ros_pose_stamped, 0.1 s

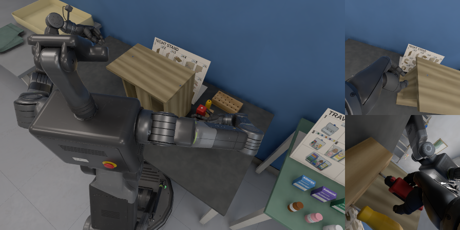R 337 -348 160, 60 80 -5, -80 59 -7, 70, tips 14 4 124, 21 89 125, 4 89 125, -12 89 121, -27 88 109. L 551 213 402, -25 -77 -59, -96 13 25, 5, tips 15 -33 125, 16 -62 126, 7 -44 74, -9 -40 66, -22 -39 59. Base. Camera -297 -298 1050, 56 8 -83, 15 -99 0
right_pose: {position: {x: 0.3373, y: -0.3483, z: 0.1596}, orientation: {x: -0.347, y: 0.636, z: 0.289, w: 0.625}}
right_gripper: {position: 0.0702}
right_thumb: {thumb_x: 0.0145, thumb_y: 0.0038, thumb_z: 0.1241}
right_index: {index_x: 0.0206, index_y: 0.0889, index_z: 0.1253}
right_middle: {middle_x: 0.0041, middle_y: 0.0892, middle_z: 0.1250}
right_ring: {ring_x: -0.0122, ring_y: 0.0893, ring_z: 0.1212}
right_little: {little_x: -0.0268, little_y: 0.0880, little_z: 0.1095}
left_pose: {position: {x: 0.5507, y: 0.2126, z: 0.4023}, orientation: {x: 0.628, y: -0.633, z: 0.204, w: 0.404}}
left_gripper: {position: 0.0050}
left_thumb: {thumb_x: 0.0152, thumb_y: -0.0326, thumb_z: 0.1246}
left_index: {index_x: 0.0155, index_y: -0.0616, index_z: 0.1256}
left_middle: {middle_x: 0.0065, middle_y: -0.0436, middle_z: 0.0744}
left_ring: {ring_x: -0.0095, ring_y: -0.0401, ring_z: 0.0655}
left_little: {little_x: -0.0216, little_y: -0.0390, little_z: 0.0593}
base: {forward: 0.0000, left: 0.0000, turn_left: 0.000}

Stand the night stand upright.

right_pose: {position: {x: 0.3140, y: -0.3883, z: 0.1654}, orientation: {x: -0.347, y: 0.636, z: 0.289, w: 0.626}}
right_gripper: {position: 0.0700}
right_thumb: {thumb_x: 0.0146, thumb_y: 0.0039, thumb_z: 0.1242}
right_index: {index_x: 0.0206, index_y: 0.0895, index_z: 0.1248}
right_middle: {middle_x: 0.0041, middle_y: 0.0894, middle_z: 0.1250}
right_ring: {ring_x: -0.0121, ring_y: 0.0895, ring_z: 0.1212}
right_little: {little_x: -0.0276, little_y: 0.0916, little_z: 0.1081}
left_pose: {position: {x: 0.5503, y: 0.2122, z: 0.4026}, orientation: {x: 0.628, y: -0.633, z: 0.204, w: 0.404}}
left_gripper: {position: 0.0054}
left_index: {index_x: 0.0154, index_y: -0.0619, index_z: 0.1250}
left_middle: {middle_x: 0.0065, middle_y: -0.0436, middle_z: 0.0745}
left_ring: {ring_x: -0.0094, ring_y: -0.0401, ring_z: 0.0656}
left_little: {little_x: -0.0215, little_y: -0.0390, little_z: 0.0594}
base: {forward: -0.0001, left: -0.0001, turn_left: 0.000}
